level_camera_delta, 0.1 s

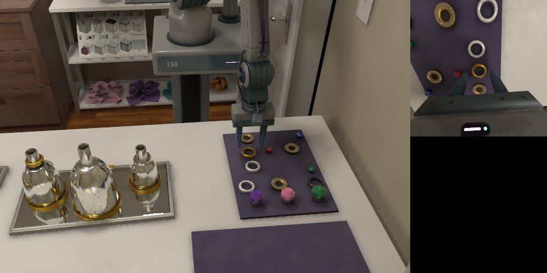R 129 713 845, 1 100 0, -100 1 -8, 53. Base. Camera 769, 0 63 77, 100 0 0

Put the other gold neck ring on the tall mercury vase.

R500505500
